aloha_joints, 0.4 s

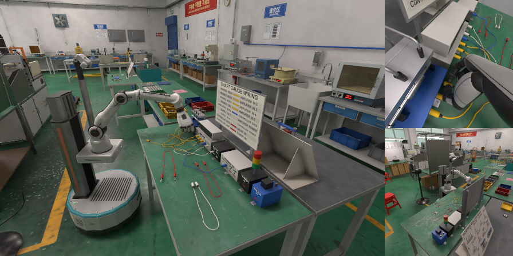R joints -4 35 64 -38 72 66, 818 20 853, 17 36 -92, 36 -89 -29, 0, tips 25 53 154, 28 79 157, 9 64 89, -14 61 79, -31 60 72. Torso joints 295. Base. Camera 807 -1428 1554, 2 91 -42, 100 -2 0
[-0.061, 0.610, 1.124, -0.658, 1.258, 1.145, 0.00, 0.025, 0.053, 0.154, 0.028, 0.079, 0.157, 0.009, 0.064, 0.089, -0.014, 0.061, 0.079, -0.031, 0.060, 0.072, 0.295, 0.000, 0.000, 0.000]

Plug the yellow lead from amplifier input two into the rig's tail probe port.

[-0.067, 0.632, 1.088, -0.663, 1.277, 1.138, 0.00, 0.027, 0.066, 0.147, 0.029, 0.065, 0.148, 0.009, 0.064, 0.089, -0.014, 0.062, 0.078, -0.030, 0.059, 0.073, 0.295, 0.000, 0.000, 0.000]
